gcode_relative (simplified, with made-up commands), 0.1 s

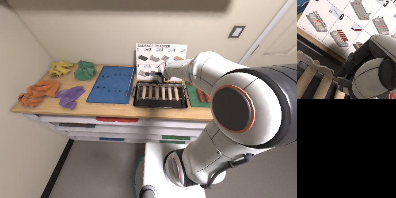R 596 96 959, 3 -1 -100, 100 -1 3, 0, tips 22 55 176, 34 75 178, 9 76 178, -15 60 80, -31 59 72. Base. Head 3 53. Camera 15 161 1535, 60 3 -80, 5 -100 0

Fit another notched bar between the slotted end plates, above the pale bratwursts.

G91 G1 X0.1 Y0.0 Z-6.7
